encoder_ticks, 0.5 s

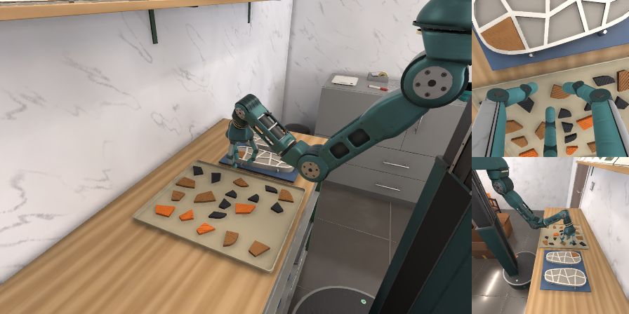R joints 29 30 94 -21 -89 -155, 490 -276 81, -3 -1 -100, -48 87 1, 49, tips 0 -33 153, 28 16 153, -29 17 153. Torso joints 660. Base. Camera 416 602 622, 9 -85 -51, -99 -11 1
2378,2389,3113,1809,1032,285,49,0,-33,153,28,16,153,-29,17,153,660,0,0,2048

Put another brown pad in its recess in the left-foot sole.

2352,2303,3184,1893,1087,201,49,0,-33,153,28,16,153,-28,16,153,660,0,0,2048
